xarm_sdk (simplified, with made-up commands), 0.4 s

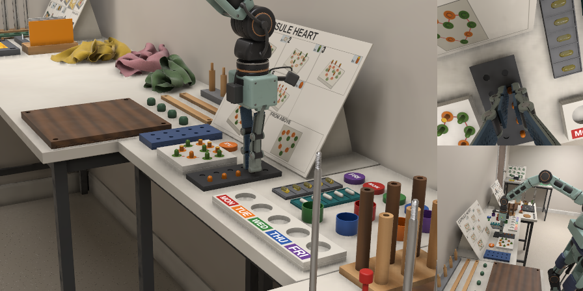R 605 -202 37, 0 -1 -100, -8 -100 1, 9. Base. Camera -197 -1340 535, 51 80 -32, 84 -54 0
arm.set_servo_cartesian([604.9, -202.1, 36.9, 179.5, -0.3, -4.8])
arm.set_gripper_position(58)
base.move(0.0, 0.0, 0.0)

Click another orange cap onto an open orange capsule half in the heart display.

arm.set_servo_cartesian([595.9, -181.3, 62.7, 179.6, -0.2, -4.8])
arm.set_gripper_position(0)
base.move(-0.1, 0.0, 0.0)
